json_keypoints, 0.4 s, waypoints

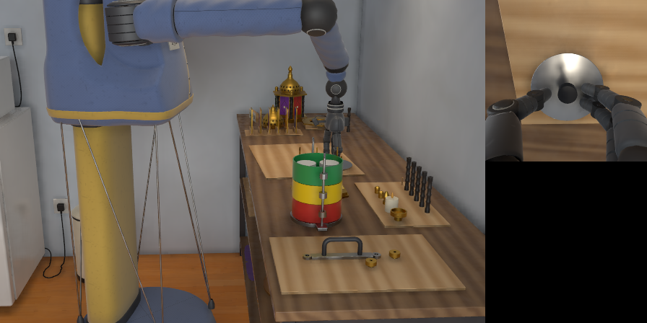R 695 160 40, 0 1 -100, -24 97 1, 53, tips 0 -38 176, 15 37 178, -15 37 178. Base. Camera 753 -2024 677, -17 94 -29, 98 18 0
{"arm": {"points": [695.1, 158.4, 160.0, 704.3, 124.6, 39.6, 686.6, 195.0, 40.4], "thumb": [0.0, -38.2, 176.2], "index": [15.2, 37.1, 178.5], "middle": [-15.2, 36.8, 177.8]}, "base": [0.0, 0.0, 0.000]}

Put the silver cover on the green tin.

{"arm": {"points": [695.4, 157.8, 158.6, 704.3, 126.6, 38.2, 687.6, 192.4, 39.1], "thumb": [0.0, -35.2, 176.2], "index": [15.2, 32.0, 177.4], "middle": [-15.2, 32.8, 177.8]}}
